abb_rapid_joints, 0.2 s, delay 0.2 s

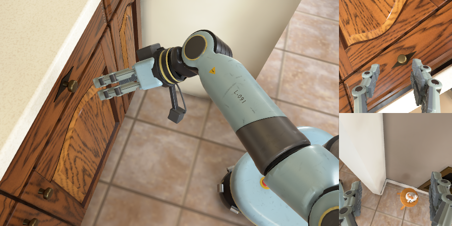R joints 25 30 76 72 -79 107, 578 -319 974, 41 64 -65, 89 -45 11, 104. L joints -16 30 98 -21 -57 33, 380 548 823, 47 61 -63, -31 79 53, 56. Torso joints 543. Camera 42 626 1373, 36 -25 -90, -47 -88 5
T_ROB_R: MoveAbsJ [24.8,29.9,75.6,72.0,-79.1,106.9], vmax, fine, tool0;
T_ROB_R: g_MoveTo 104.0;
T_ROB_L: MoveAbsJ [-16.4,30.1,97.6,-20.7,-57.5,32.9], vmax, fine, tool0;
T_ROB_L: g_MoveTo 56.0;
Set_torso [542.9];

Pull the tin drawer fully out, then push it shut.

T_ROB_R: MoveAbsJ [24.8,29.9,75.6,72.1,-79.1,106.9], vmax, fine, tool0;
T_ROB_L: MoveAbsJ [-10.3,29.0,88.5,-20.1,-56.2,57.4], vmax, fine, tool0;
